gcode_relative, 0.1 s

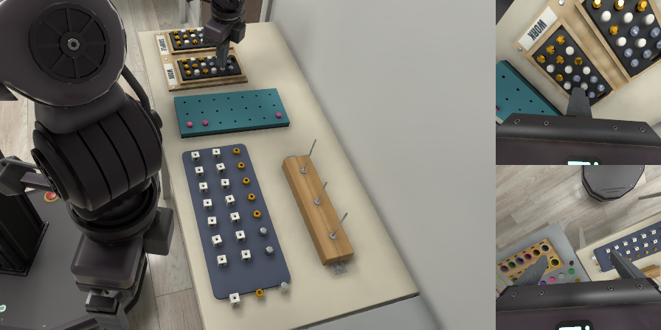R 407 -324 258, 0 0 -100, 0 100 0, 110. L 442 293 47, 0 0 -100, 40 92 0, 0. Base. Camera 496 -490 693, 4 60 -80, 99 9 12

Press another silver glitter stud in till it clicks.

T1 G91 G1 X-0.4 Y-0.9 Z-0.1
T2 G91 G1 X0.2 Y-1.7 Z-2.4 A0.0 B0.0 C0.0 S0.4
